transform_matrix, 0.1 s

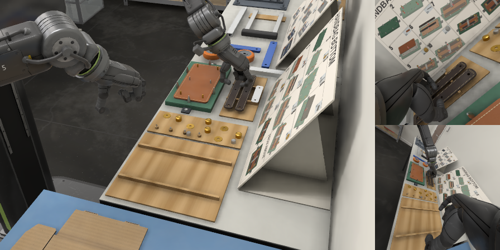R 457 -206 205, 0 1 -100, 57 82 1, 39, tips 13 4 97, 13 74 98, 5 37 63, -8 34 55, -18 33 50. L 587 201 30, 0 0 -100, -100 -1 0, 14, tips 14 -21 90, 14 -58 91, 5 -37 62, -8 -34 55, -18 -33 50. Base. Camera 794 -787 663, -27 75 -61, 95 32 -2
right matrix: -0.819 0.574 -0.001 0.457 0.574 0.819 0.008 -0.206 0.005 0.006 -1.000 0.205; gripper: 0.039; thumb: 0.013 0.004 0.097; index: 0.013 0.074 0.098; middle: 0.005 0.037 0.063; ring: -0.008 0.034 0.055; little: -0.018 0.033 0.050
left matrix: 0.006 -1.000 -0.002 0.587 -1.000 -0.006 -0.005 0.201 0.005 0.002 -1.000 0.030; gripper: 0.014; thumb: 0.014 -0.021 0.090; index: 0.014 -0.058 0.091; middle: 0.005 -0.037 0.062; ring: -0.008 -0.034 0.055; little: -0.018 -0.033 0.050
base: 0.000 0.000 0.000

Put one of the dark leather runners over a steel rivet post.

right matrix: -0.818 0.575 -0.001 0.457 0.575 0.818 0.008 -0.206 0.005 0.006 -1.000 0.205; thumb: 0.013 0.004 0.096; little: -0.018 0.033 0.049
left matrix: 0.006 -1.000 -0.002 0.586 -1.000 -0.006 -0.005 0.200 0.005 0.002 -1.000 0.021; ring: -0.009 -0.034 0.055
